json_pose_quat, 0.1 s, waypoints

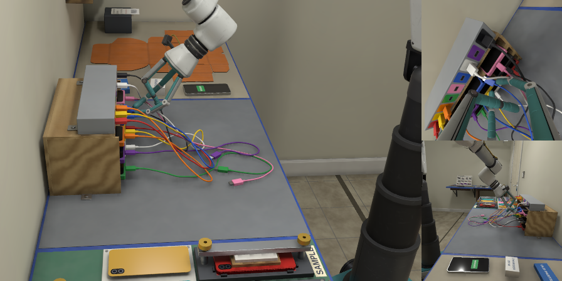R 616 -392 975, 68 -21 -71, -68 21 -71, 48, tips 0 53 154, 16 9 199, -17 10 199. Base. Camera 1068 762 1596, -44 -74 -50, -87 48 5
{"arm": {"position": [0.616, -0.392, 0.975], "rotation": [0.228, -0.550, 0.742, -0.307], "gripper": 0.048, "thumb": [0.000, 0.053, 0.154], "index": [0.016, 0.009, 0.199], "middle": [-0.017, 0.010, 0.199]}, "base": [0.000, 0.000, 0.000]}

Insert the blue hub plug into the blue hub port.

{"arm": {"position": [0.616, -0.391, 0.974], "rotation": [0.227, -0.547, 0.744, -0.309], "gripper": 0.049, "index": [0.017, 0.009, 0.199]}, "base": [0.001, 0.000, 0.000]}
